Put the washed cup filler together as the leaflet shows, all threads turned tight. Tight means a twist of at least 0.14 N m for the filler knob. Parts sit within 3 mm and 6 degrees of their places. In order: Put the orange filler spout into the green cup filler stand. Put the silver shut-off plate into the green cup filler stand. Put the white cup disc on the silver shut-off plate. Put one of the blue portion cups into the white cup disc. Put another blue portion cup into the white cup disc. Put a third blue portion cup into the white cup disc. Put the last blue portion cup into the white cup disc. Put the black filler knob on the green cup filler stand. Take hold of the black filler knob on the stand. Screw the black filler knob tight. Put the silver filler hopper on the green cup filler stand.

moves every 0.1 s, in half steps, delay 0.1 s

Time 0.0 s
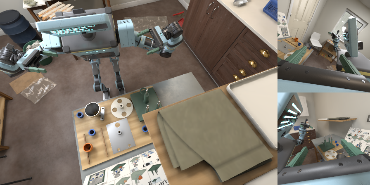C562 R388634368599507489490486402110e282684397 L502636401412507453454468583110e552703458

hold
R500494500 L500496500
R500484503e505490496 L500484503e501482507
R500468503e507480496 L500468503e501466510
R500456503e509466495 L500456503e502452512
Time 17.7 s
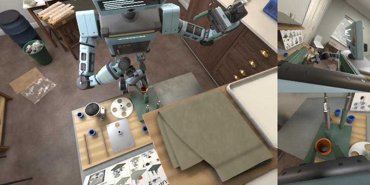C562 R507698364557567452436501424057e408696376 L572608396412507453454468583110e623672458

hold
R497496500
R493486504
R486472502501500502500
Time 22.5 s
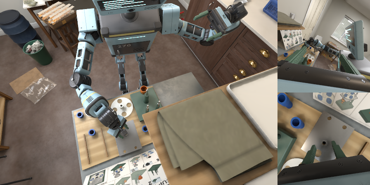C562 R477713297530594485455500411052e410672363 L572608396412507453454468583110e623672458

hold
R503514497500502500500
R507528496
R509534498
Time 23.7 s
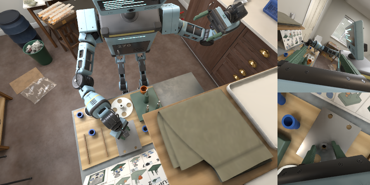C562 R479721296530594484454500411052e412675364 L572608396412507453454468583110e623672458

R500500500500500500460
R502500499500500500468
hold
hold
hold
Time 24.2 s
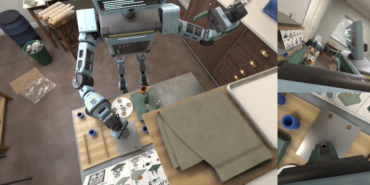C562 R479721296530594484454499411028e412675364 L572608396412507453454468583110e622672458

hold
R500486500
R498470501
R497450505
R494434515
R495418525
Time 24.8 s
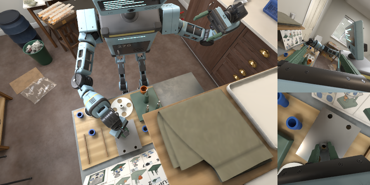C562 R479716296530594484454499411028e411673363 L572608396412507453454468583110e623672458

R494408534
R495406544
R498406551
R505408556
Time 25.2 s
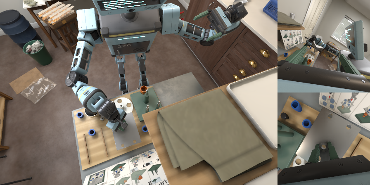C562 R477698303530594484454499411028e405667362 L572608396412507453454468583110e623672458

R510412559
R517418564502498499500e503480495
R524422569e508476494
R535428573e508458491
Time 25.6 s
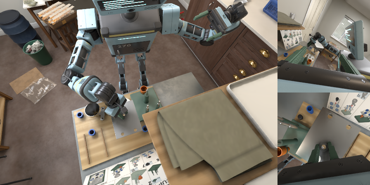C562 R479679316530594484454499411028e403661361 L572608396412507453454468583110e623672458

R544434575e509442489
R553446576e521444490
R560456575500498500500e529446491
R567470571e540452492
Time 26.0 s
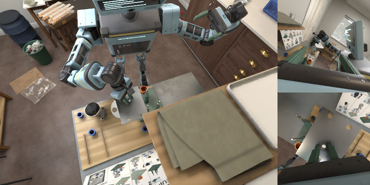C562 R488666332530594484455500411028e406651359 L572608396412507453454468583110e622672458

R572482567e555468494
R570492559e557484497
R563504547e551494499
R551512533
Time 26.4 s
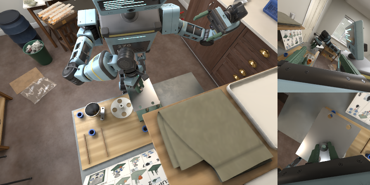C562 R503662346530594485455499410028e416644357 L572608396412507453454468583110e622672458

R538520523
R522520513
R509520505
R503512500
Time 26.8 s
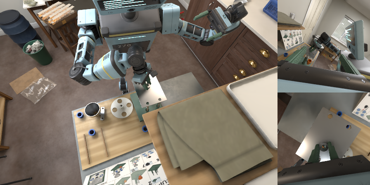C562 R511666351530594485455500410028e424645357 L572608396412507453454468583110e622672458

R500506500
R500502500
R500502500
R500502500
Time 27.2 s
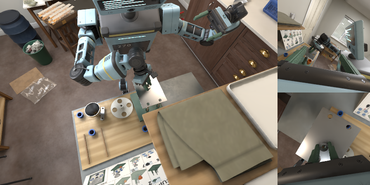C562 R512668351530594485455500410028e424646358 L572608396412507453454468583110e622672458

hold
R497500500
hold
hold
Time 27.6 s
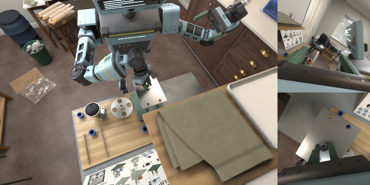C562 R512668351530594485455500410028e423646358 L572608396412507453454468583110e622672458

R501498502
hold
hold
hold
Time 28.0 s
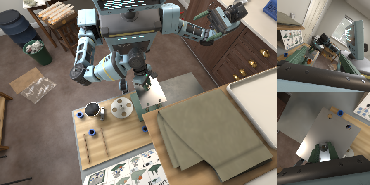C562 R512668351530594485455500410028e423646358 L572608396412507453454468583110e622672458

R498500501499498498500
R497504500497496500500
R497508500498496501500
R498508501
R498508501
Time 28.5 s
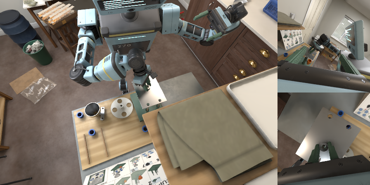C562 R511670351530594484457499410028e423647358 L572608396412507453454468583110e622672458

R500508500
R500508500
R500508500
R500508500
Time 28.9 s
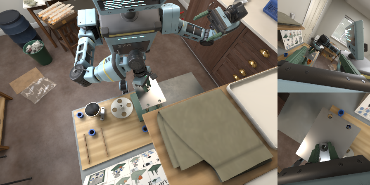C562 R511672352530594485458499409028e422648358 L572608396412507453454468583110e622672458

hold
R498502501
hold
hold
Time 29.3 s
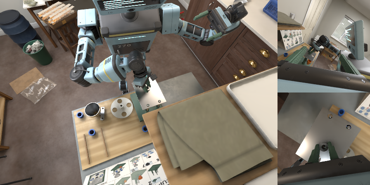C562 R511673352530594485458499409028e422649358 L572608396412507453454468583110e622672458

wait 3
R499500498
R500504500
R500508500
R500510500
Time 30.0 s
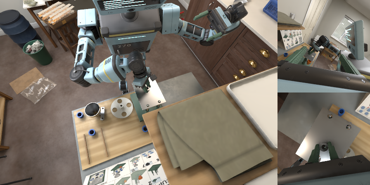C562 R511674352530594485458499409028e422650358 L572608396412507453454468583110e622672458

R500510500
R500510500
R500510500
R500510500
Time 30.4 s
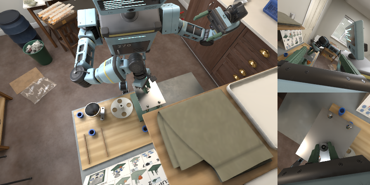C562 R511677351530594485458499409028e422651358 L572608396412507453454468583110e622672458

R498510501
R498510501
R500510500
R500508500
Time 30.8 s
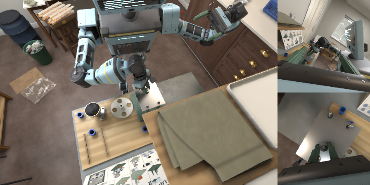C562 R511679352530594485458499409028e421653358 L572608396412507453454468583110e622672458

R500508500
R500508500
R500510500
R500510500
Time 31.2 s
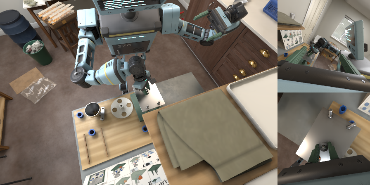C562 R511681351530594485458499409028e421654358 L572608396412507453454468583110e622672458

R500510500
R500510500
R498510501
R498508501
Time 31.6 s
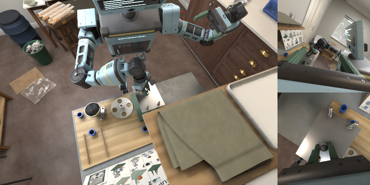C562 R511684351530594485458499409028e420655358 L572608396412507453454468583110e622672458

R500508500
R500510500
R500510500
R500510500
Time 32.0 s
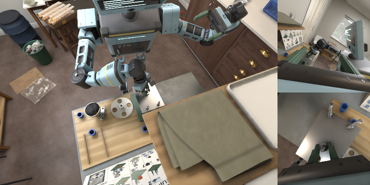C562 R511686352530594485458499409028e420657358 L572608396412507453454468583110e622672458

R500510500
R500510500
R500506500
R500504500
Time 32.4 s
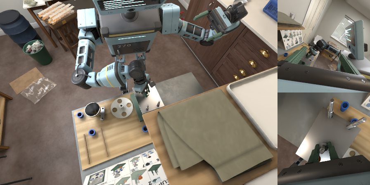C562 R511689352530594485458499409028e420658359 L572608396412507453454468583110e622672458

R500502500
hold
hold
R500498500
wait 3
R500500500500500500519
hold
hold
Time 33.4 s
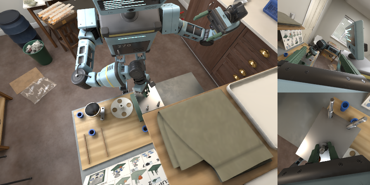C562 R511689352530594485458499409028e420658359 L572608396412507453454468583110e622672458

hold
R500496500
R496484501
R488472502500502497500
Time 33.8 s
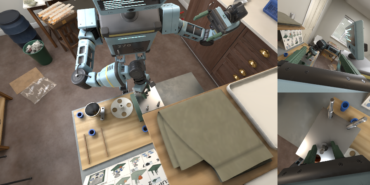C562 R511689352530594485458499409047e420658359 L572608396412507453454468583110e622672458

R475466505498506494500
R459470503496508493500
R438482500495510491500
R419496497493514488500
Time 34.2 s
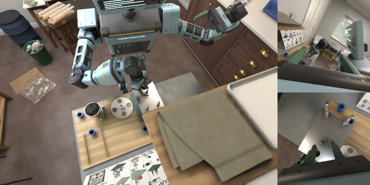C562 R506682352533593482454499411047e414656359 L572608396412507453454468583110e622672458

R407510495492518484500
R403520493490520482506
R402530488489522483500
R408540483487522485500
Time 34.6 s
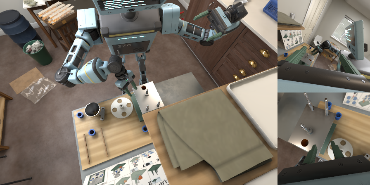C562 R487684351541587472444500417051e391661364 L572608396412507453454468583110e622672458

R420550479488520486500
R434558474488518486500
R453562474491516489500
R472562479492512494500e467522538
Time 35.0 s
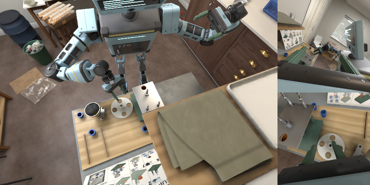C562 R470694347545579458432500427053e370668378 L572608396412507453454468583110e622672458

R490556485493508495500e485520523
R498546491496506495500
R500532497
R502518499
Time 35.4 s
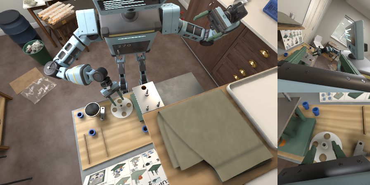C562 R466706344545575452427500432053e365673385 L572608396412507453454468583110e622672458

hold
R500502500
hold
R500500500
R504504499
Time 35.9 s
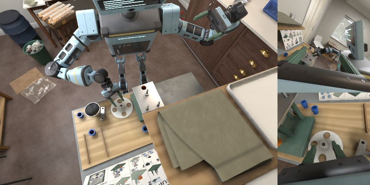C562 R466708344545575451426500432053e365674386 L572608396412507453454468583110e622672458

R509516495498500501500
R514528491
R512534490
R510536494
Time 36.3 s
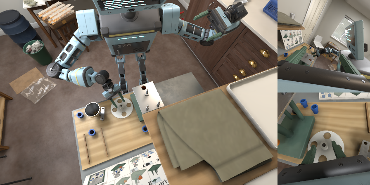C562 R468711343545575451426500432053e367676385 L572608396412507453454468583110e622672458

R506532495
R505526496
R502520496
R502512499
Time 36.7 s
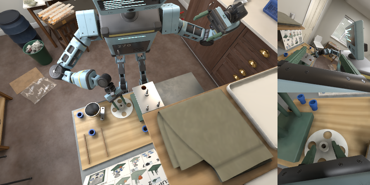C562 R469718341545575451426500432053e369680385 L572608396412507453454468583110e622672458

hold
hold
R500500500500500500460
R500500500500500500460
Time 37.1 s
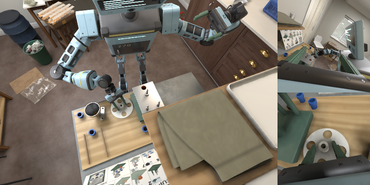C562 R470720341545575451426500432053e369681386 L572608396412507453454468583110e622672458

R500500500500500500460
R500500500500500500468
hold
hold
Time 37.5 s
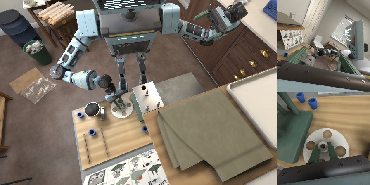C562 R470719341545575451427500432026e369681386 L572608396412507453454468583110e622672458

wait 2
R499486498
R499472498
R496458498e494476490
R492446496e491468489
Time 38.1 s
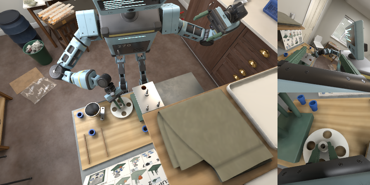C562 R469716341545575451427500432025e369680385 L572608396412507453454468583110e622672458

R486430493e488462489
R482416491e488458489
R486402493500502500500e494456484
R493392495e502450477
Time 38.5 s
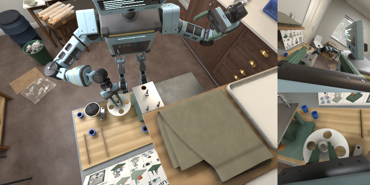C562 R466700340545575451426500432025e367672383 L572608396412507453454468583110e622672458

R507390499e516450469
R522394505e532454460
R544402512e556460448
R564412517499502498500e576462442
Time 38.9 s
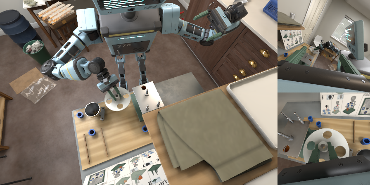C562 R469677340544575450426499433025e370662376 L572608396412507453454468583110e622672458

R582430523e593466440
R593446527e606468446
R600464529e611472455
R601476528
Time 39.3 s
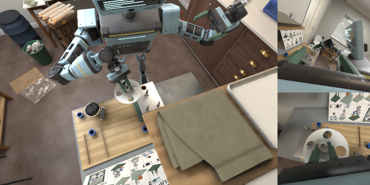C562 R487663345544574450425499433025e389654364 L572608396412507453454468583110e622672458

R593492524
R582502520502502499500
R565512516
R549518511
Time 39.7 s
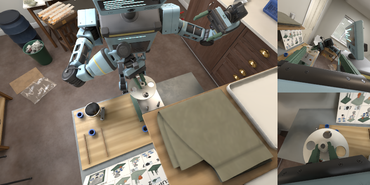C562 R506662350544575450425500434025e411651358 L572608396412507453454468583110e622672458

R526520507
R511520504
R504516502
R500510500
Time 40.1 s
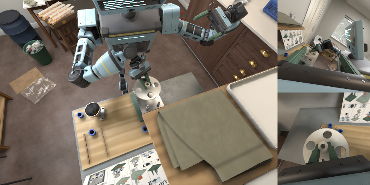C562 R511666351544575450425500434025e418652358 L572608396412507453454468583110e622672458

R500504500
R500502500
R500502500
hold
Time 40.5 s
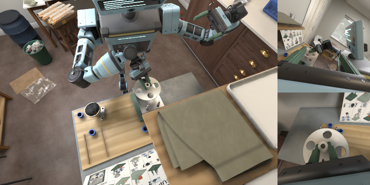C562 R511667351544574450425500434025e417653358 L572608396412507453454468583110e622672458

R500502500
hold
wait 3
R500500500
R500502500498498501500
